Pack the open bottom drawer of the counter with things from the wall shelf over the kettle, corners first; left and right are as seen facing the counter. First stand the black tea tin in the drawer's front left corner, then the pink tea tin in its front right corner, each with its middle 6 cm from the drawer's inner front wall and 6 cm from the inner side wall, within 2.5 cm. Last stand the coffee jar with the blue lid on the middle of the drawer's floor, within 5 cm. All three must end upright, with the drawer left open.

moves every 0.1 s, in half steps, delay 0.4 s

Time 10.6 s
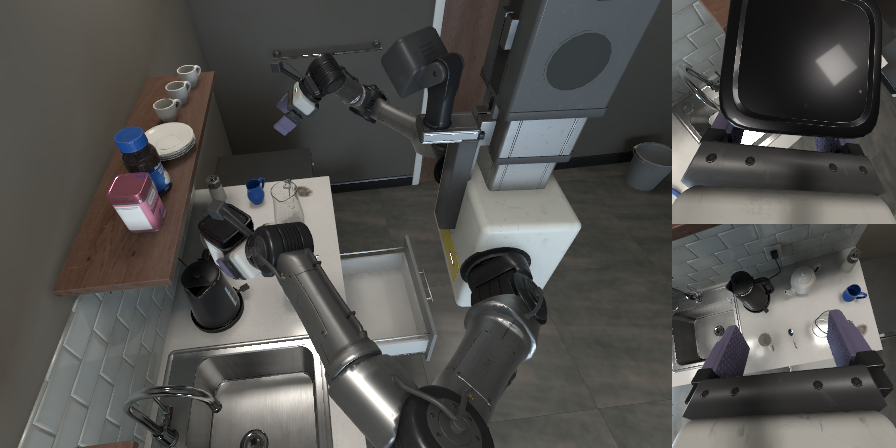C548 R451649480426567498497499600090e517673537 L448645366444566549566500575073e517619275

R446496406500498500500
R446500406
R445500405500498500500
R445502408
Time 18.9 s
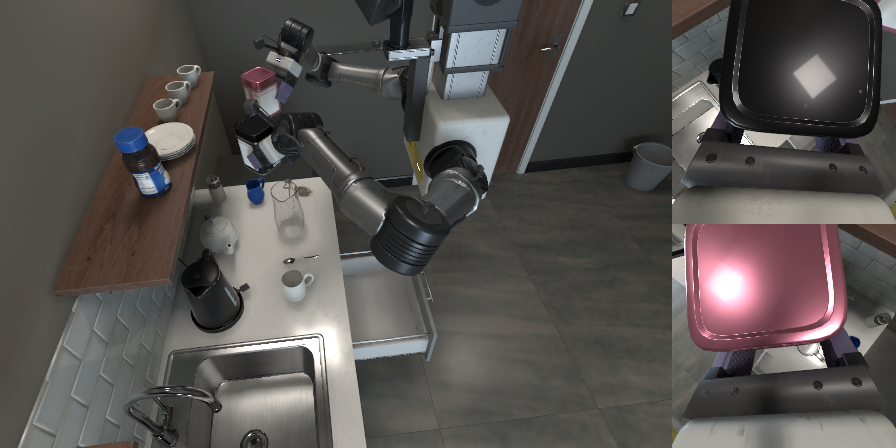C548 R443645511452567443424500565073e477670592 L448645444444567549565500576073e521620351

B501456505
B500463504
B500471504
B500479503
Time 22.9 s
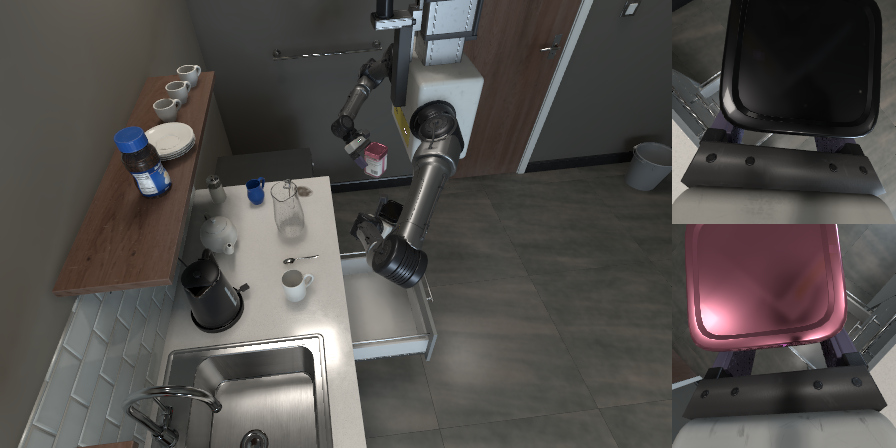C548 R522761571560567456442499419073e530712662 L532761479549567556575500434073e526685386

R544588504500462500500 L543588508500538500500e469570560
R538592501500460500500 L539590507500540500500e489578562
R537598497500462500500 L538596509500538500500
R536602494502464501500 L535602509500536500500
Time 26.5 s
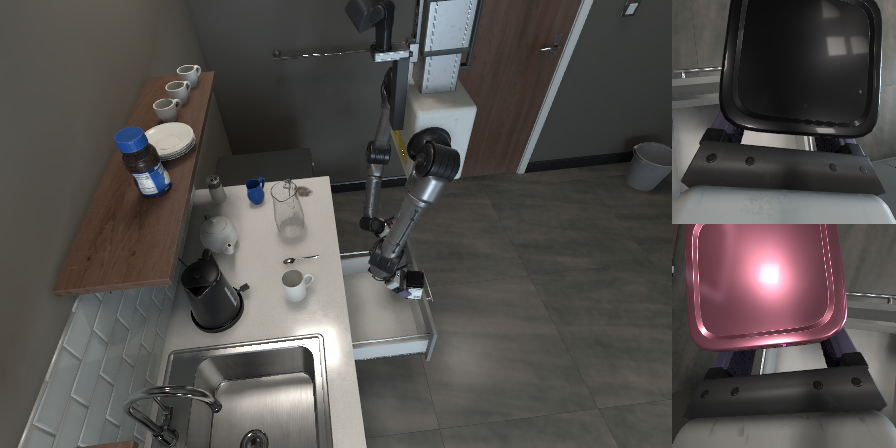C548 R554871567569567526535500406073e533774601 L561871486573567488484500401073e528768453

R500540500e500542503 L498540499e498542499
R500544500e500544500 L500544500e502544501
R500542500e500544500 L500542500e500544500
R500540500e499542502 L500540500e498542499
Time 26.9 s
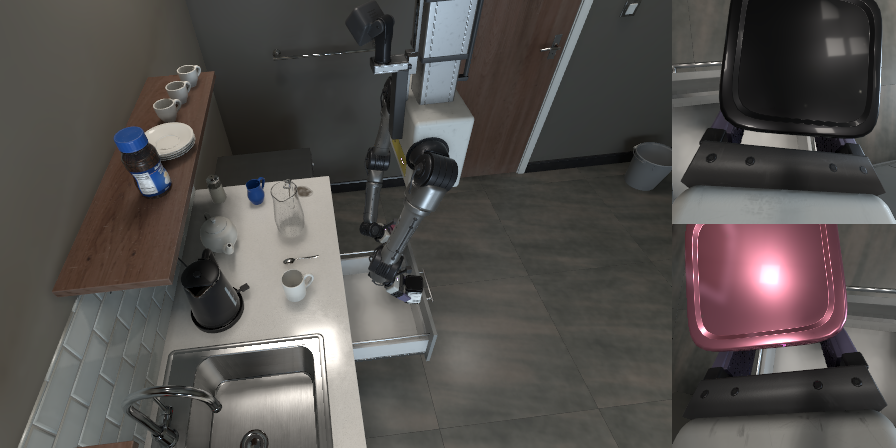C548 R554881567569567526535500406073e533783601 L561881487573567488484500401073e528777452

R500540500e499542502 L500540500e497540497
R498544499e500542497 L498544499e500544503
R498544499e500542497 L500544500e500544503
R500540500e499542502 L500540500e500542500
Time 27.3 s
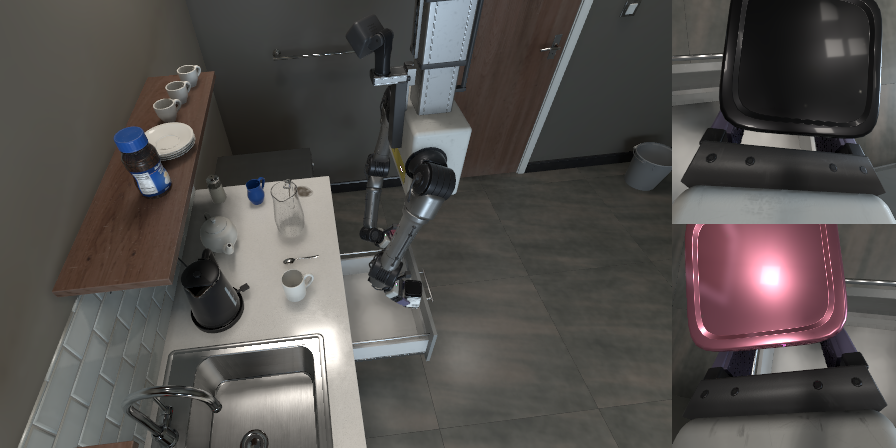C548 R554889567569567526535500406073e533792601 L561889486573567488484500401073e528786453

R500540500e500542503 L500540500e498542499
R500540500e500542503 L499540502e498542499
R500544500e500544500 L500542500e502544501
R500542500e500542500 L500542500e500542500
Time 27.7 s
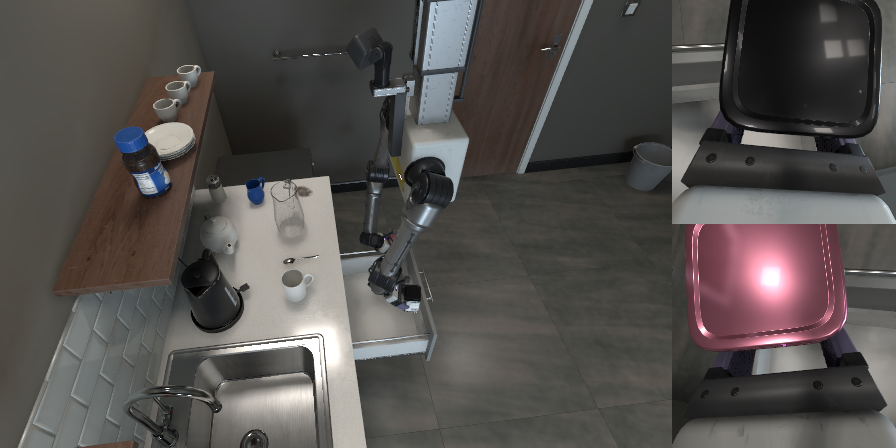C548 R554898566569567526535500406073e533801601 L561898486573567488484500401073e528795453

R500540500e499542502 L501540498e498542499
R500538500e499542504 L500538500e497542497
R499542502e499542502 L500542500e500542500
R500544500e501542498 L499544502e503544503
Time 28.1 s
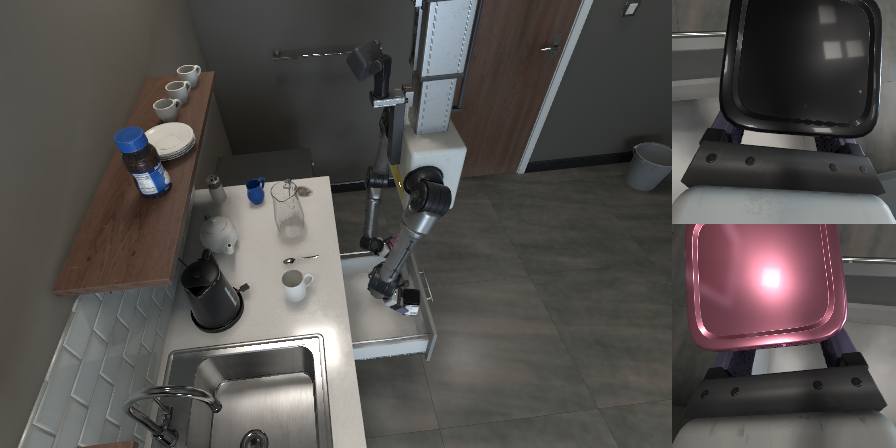C548 R554908567569567526535500406073e533810601 L561908486573567488484500401073e528804453

R500540500e500542500 L500540500e500542500
R501540498e500542500 L500540500e498542499
R500540500e499542502 L498540499e498542499
R498542499e499542502 L500540500e500542500
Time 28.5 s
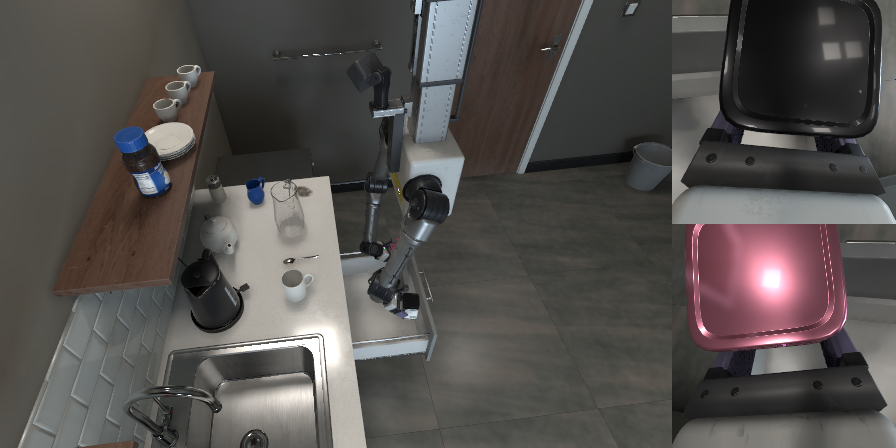C548 R553917567569567526535500406073e533818601 L561917486573567488484500401073e528813452

R499542502e500542500 L500542500e500542500
R500542500e500542500 L500544500e500544503
R500542500e502542501 L500542500e499544502
R500542500e500542500 L500540500e500542500
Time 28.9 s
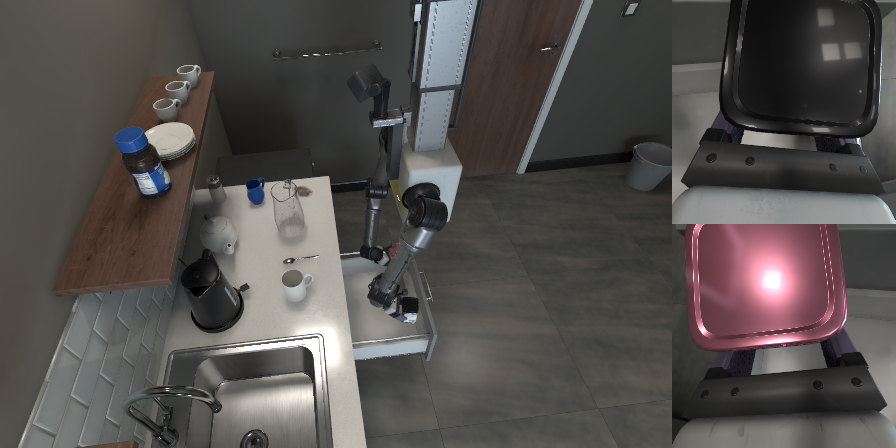C548 R554925566569567526535500406073e533827601 L561925486573567488484500401073e528822452

R500540500e500542500 L500540500e500542500
R498540499e499542502 L500540500e500542500
R500538500e499542504 L500540500e497542497
R500536500e498542509 L500536500e495540493
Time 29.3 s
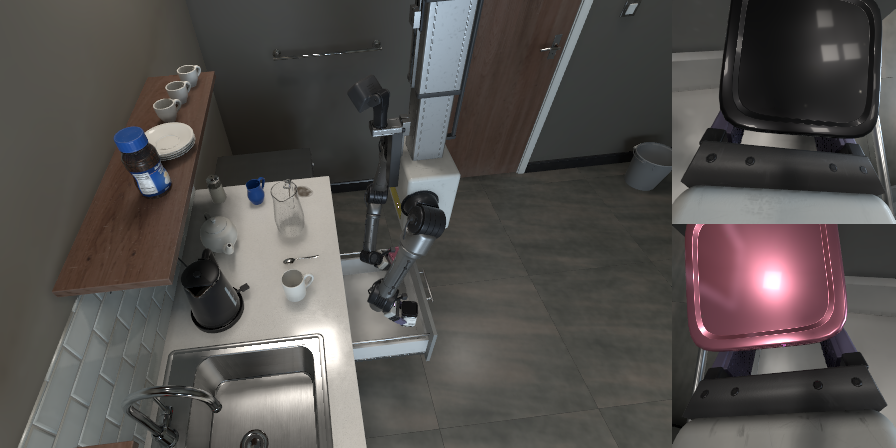C548 R554934567569567526535500406073e533836601 L561934486573567488484500401073e528831452

R500530500e500540513 L500530500e494536489
R500522500e499530510 L500522500e494528492
R500516500e500518503 L500516500e498518499
R500510500e500508497 L500510500e502510501
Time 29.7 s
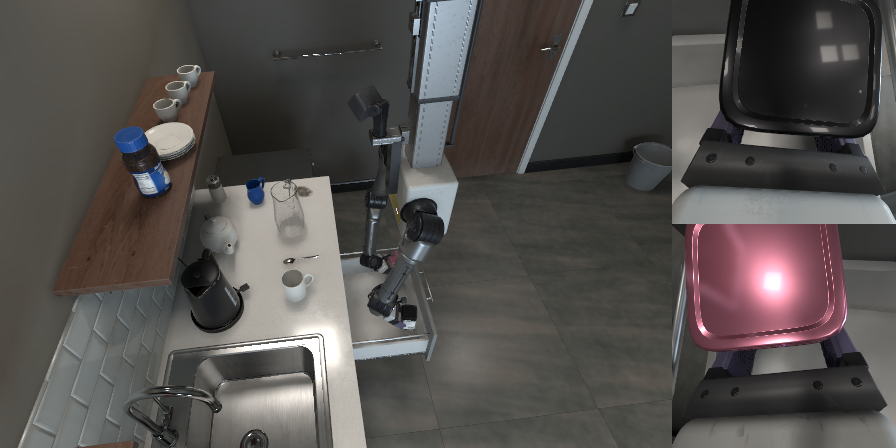C548 R554943567569567526535500406073e533845601 L561943486573567488484500401073e528840452

hold
hold
hold
R500504500 L499502502
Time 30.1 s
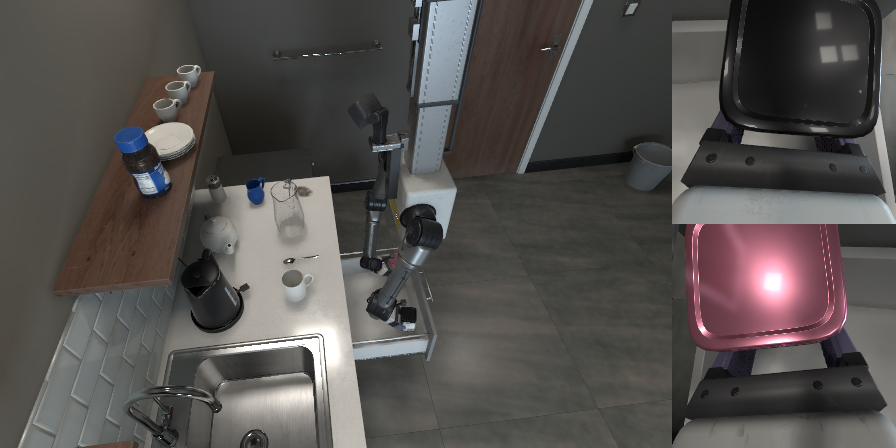C548 R554947567569567526535500406073e533851603 L561947486573567488484500401073e527846451

R500514500e500514500 L499514502e499514502
R500530500e499532502 L500530500e500532500
R500544500e500544497 L501546498e502544501
R500552500e501546490 L500552500e506548508
R500552500e501546490 L500552500e505548510
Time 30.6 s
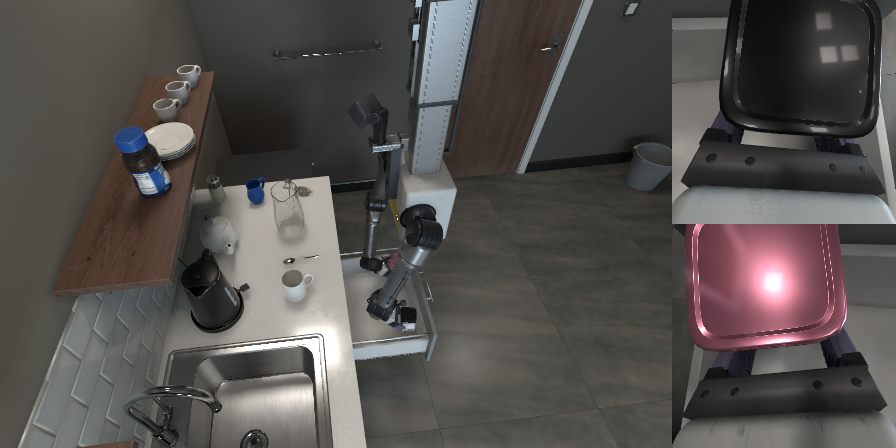C548 R554948567569567526535500406073e533852603 L561948487573567488484500401073e527846451

R500546500e500544497 L500544500e500544503
R499534502e499542510 L500534500e494538492
R498518499e498528514 L497518500e492526488
hold
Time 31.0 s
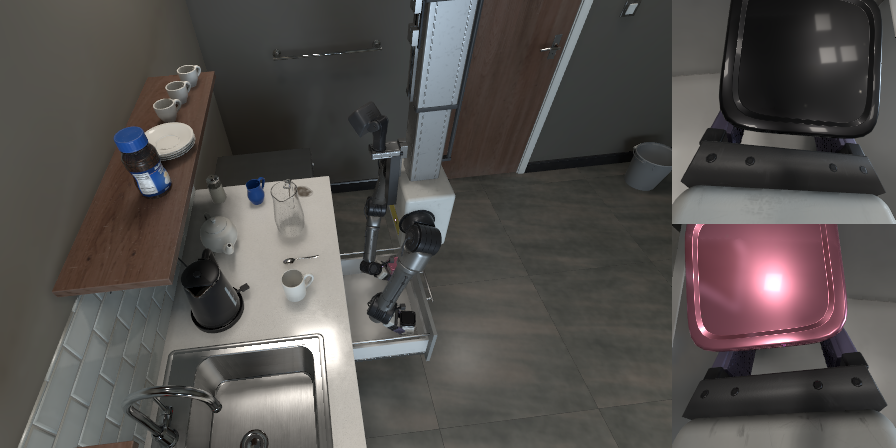C548 R554958566569567526535500406073e533860602 L561958486573567488484500401073e528854452

hold
R500500500
L503500500
hold
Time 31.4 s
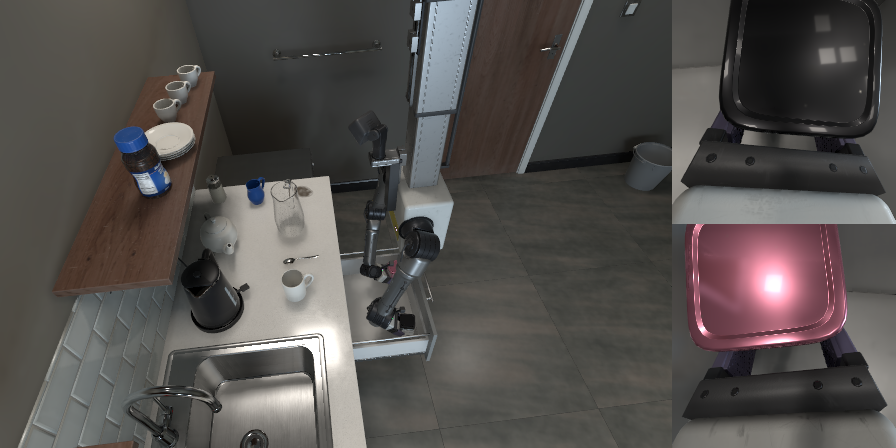C548 R554964567569567526535500406073e533868603 L561964486573567488484500401073e527862451

R502504504 L502506494
R502508510 L505514485501500498500
R504512517500500497500 L508522475
R504516520 L512526468
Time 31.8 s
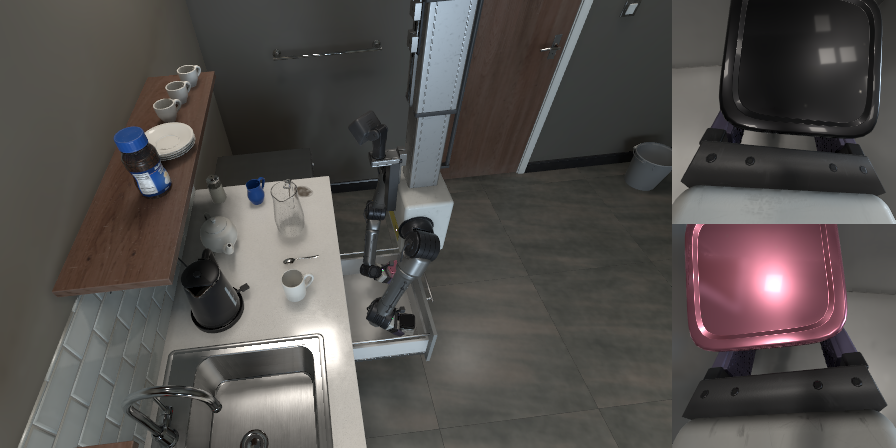C548 R554964567569567526535500406073e533868603 L561964486573567488484500401073e527862451

R504516520 L512526471
R504512514 L508520478
R502506510 L502512489500502500500
hold
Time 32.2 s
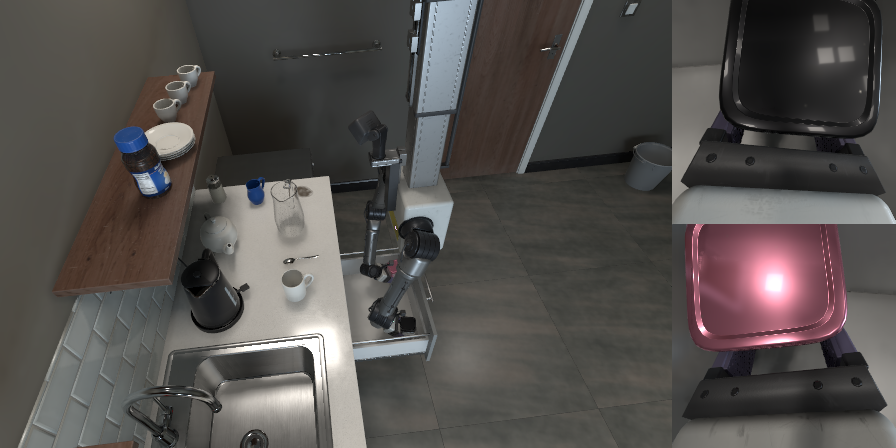C548 R554965569570567526535500406073e533868603 L562966484573567488484500401073e529863451

hold
hold
hold
L500502500
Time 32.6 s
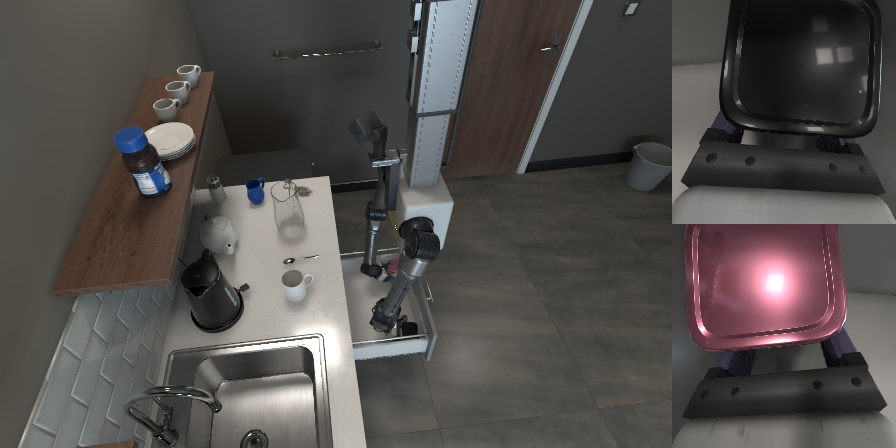C548 R555968571570566526535500406073e534868602 L564971479573567488483500401073e533865452

L500506500
L502510501
L500510500
L500510500
L500510500
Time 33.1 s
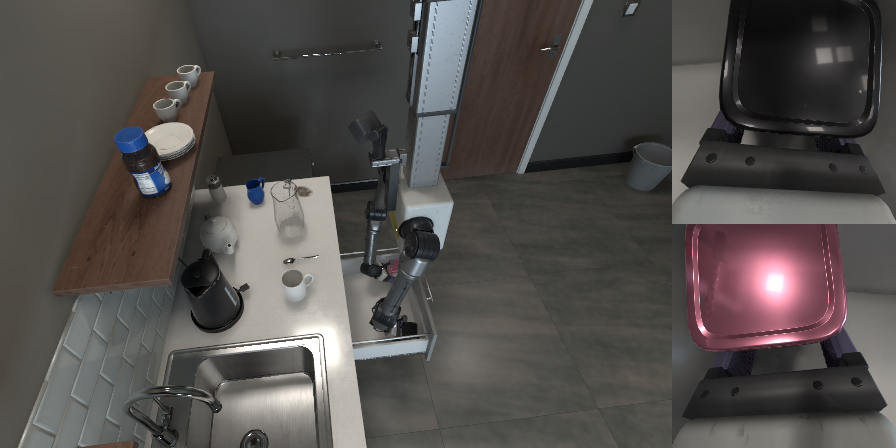C548 R555968572570566526535500406073e534868602 L563971479573567488483500401073e533865453

L500500500
hold
hold
L500500500
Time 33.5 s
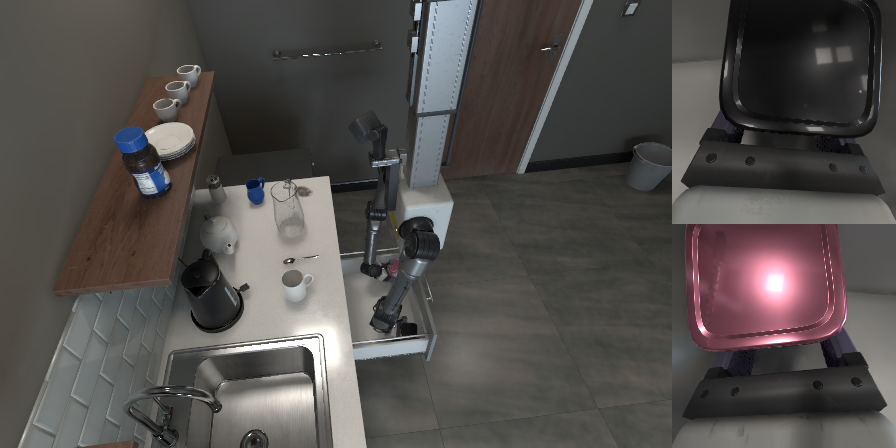C548 R555968572570566526535500406073e534868602 L564973479573567488483500401073e535866455

hold
hold
L500500500500500500516
hold
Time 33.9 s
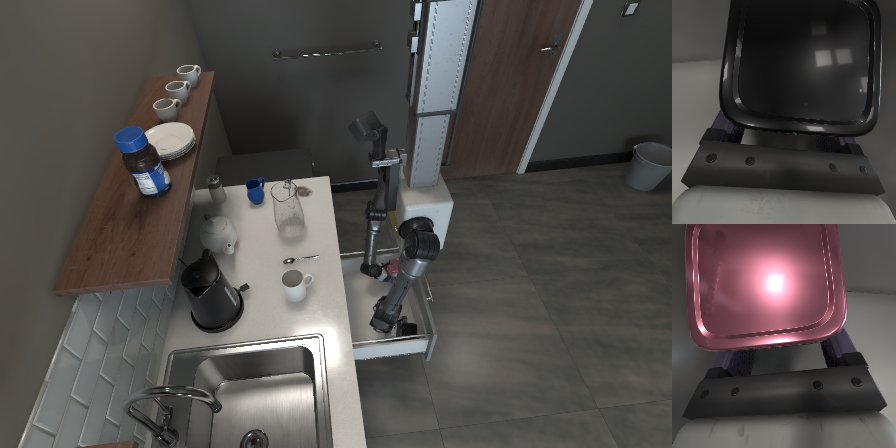C548 R555968572570566526535500406073e534868602 L564973479573567487483500401073e535866455

hold
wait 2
L494496500
L487492502
R500502500 L477486502
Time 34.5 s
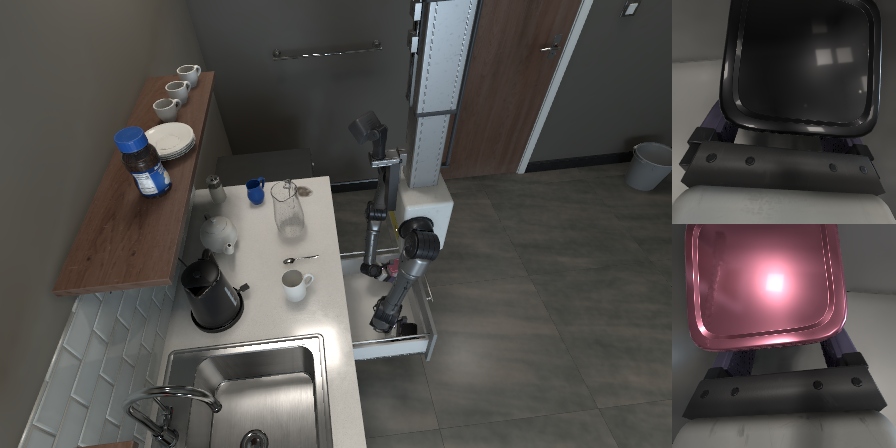C548 R555968572570566526535500406073e534868602 L564973479573567487483500401089e535866455

R498508499 L469480505
R498514499 L465478504
R498518499 L465476504
R498518499 L470480504
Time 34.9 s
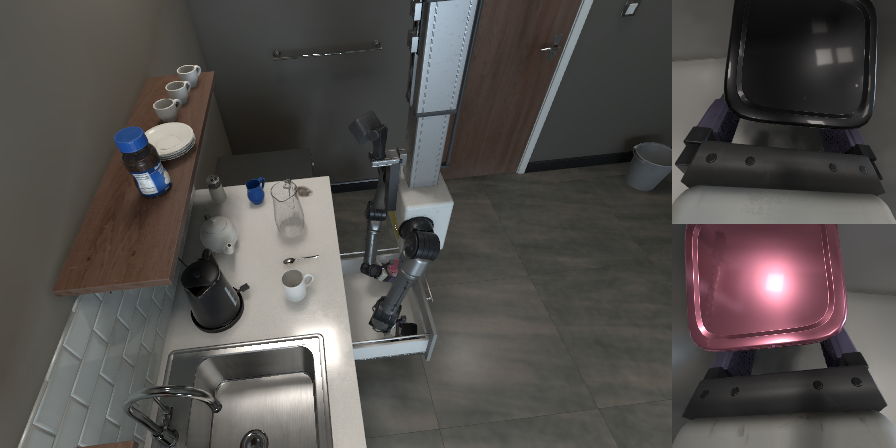C548 R555968572570566526535500406073e534868602 L562972479573567487483500401089e534865455

R500514500 L478484505
R500508500 L486490504
hold
hold
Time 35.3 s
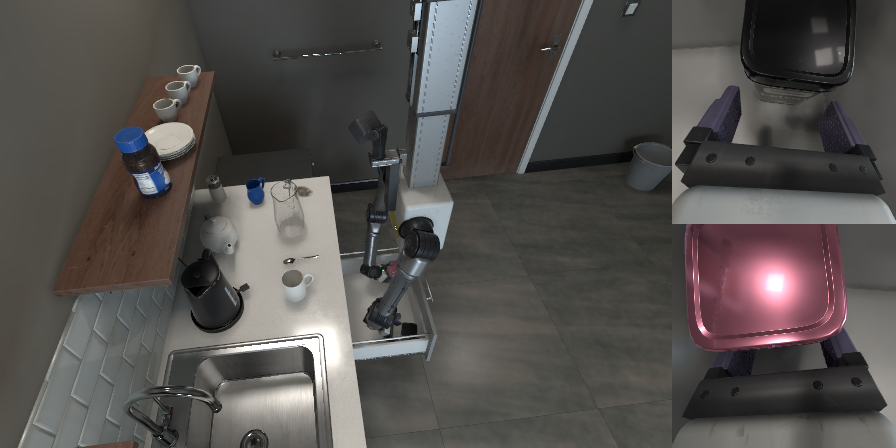C548 R555970572570566526535500406073e534869598 L556968480573567487483500401089e529863451

hold
R500500500499500502516
hold
hold
hold
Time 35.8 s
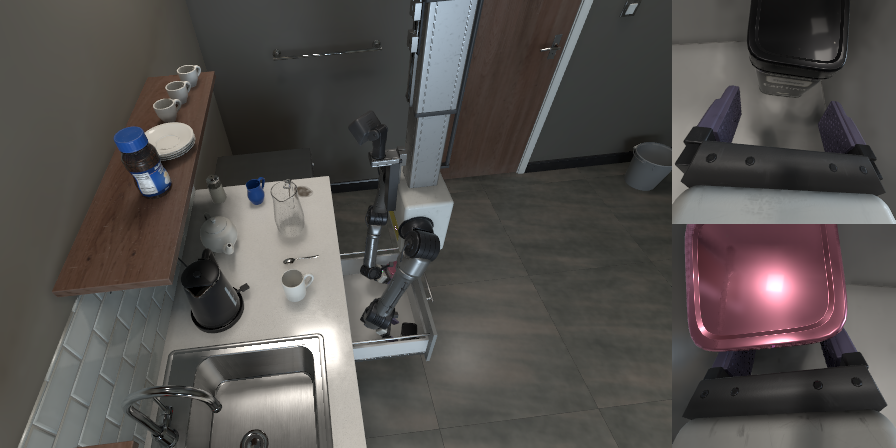C548 R555973572570566526535500406073e534869595 L552965481573567487483500401089e526862450

hold
hold
R497498500
R491494498
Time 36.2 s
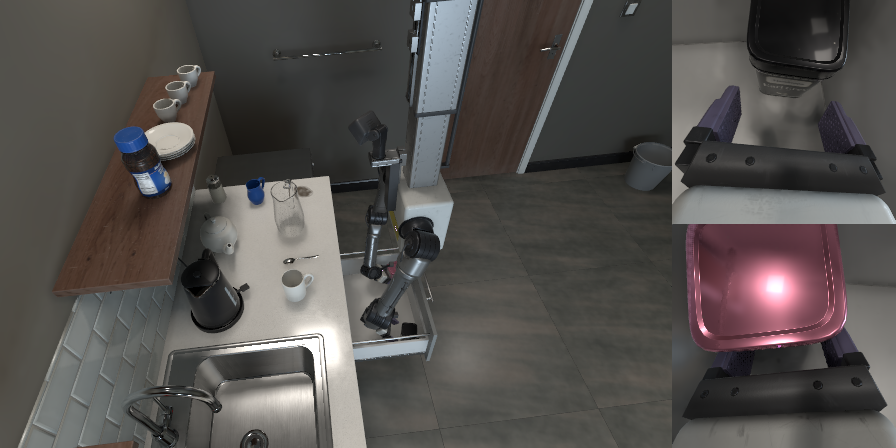C548 R555973572570567526535499406079e534869596 L552965481573567487483500401089e526862450

R484488494
R475482489
R468478488
R466478487
